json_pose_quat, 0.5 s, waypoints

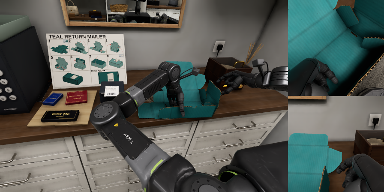R 482 -148 139, 34 52 -78, 92 -36 16, 50, tips 17 3 124, 15 92 125, 6 44 74, -10 40 66, -21 39 59. L 460 34 27, -56 -16 -82, -78 44 45, 42, tips 17 -2 124, 16 -74 125, 6 -44 73, -10 -41 65, -21 -39 58. Base. Camera -15 356 485, 79 -21 -58, -22 -97 6
{"right": {"position": [0.482, -0.148, 0.139], "rotation": [0.119, -0.766, -0.553, -0.307], "gripper": 0.050, "thumb": [0.017, 0.003, 0.124], "index": [0.015, 0.092, 0.125], "middle": [0.006, 0.044, 0.074], "ring": [-0.010, 0.040, 0.066], "little": [-0.021, 0.039, 0.059]}, "left": {"position": [0.460, 0.034, 0.027], "rotation": [0.290, 0.521, -0.798, -0.090], "gripper": 0.042, "thumb": [0.017, -0.002, 0.124], "index": [0.016, -0.074, 0.125], "middle": [0.006, -0.044, 0.073], "ring": [-0.010, -0.041, 0.065], "little": [-0.021, -0.039, 0.058]}, "base": [0.000, 0.000, 0.000]}

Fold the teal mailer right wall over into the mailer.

{"right": {"position": [0.509, -0.142, 0.133], "rotation": [0.226, -0.706, -0.548, -0.387], "gripper": 0.061, "thumb": [0.016, -0.007, 0.124], "index": [0.015, 0.099, 0.125], "ring": [-0.009, 0.040, 0.066], "little": [-0.020, 0.039, 0.060]}, "left": {"position": [0.457, 0.034, 0.019], "rotation": [0.294, 0.520, -0.796, -0.098], "gripper": 0.047, "thumb": [0.015, -0.005, 0.125], "index": [0.015, -0.090, 0.125], "ring": [-0.010, -0.041, 0.064]}, "base": [0.000, 0.000, 0.001]}
